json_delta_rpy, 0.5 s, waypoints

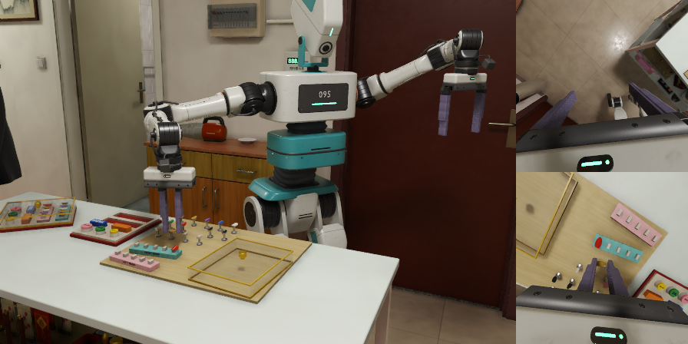R 322 -599 73, 0 0 -100, -52 -85 0, 25. L 521 235 313, 0 0 -100, 0 -100 0, 128. Base. Camera 1497 -923 538, -87 43 -25, 44 90 0

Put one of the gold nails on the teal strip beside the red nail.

{"right": {"position": {"x": 18.5, "y": -21.6, "z": -6.9}, "rotation": {"roll": -0.5, "pitch": 0.1, "yaw": 56.0}, "grip": 0.17}, "left": {"position": {"x": 0.0, "y": 0.0, "z": -0.2}}}
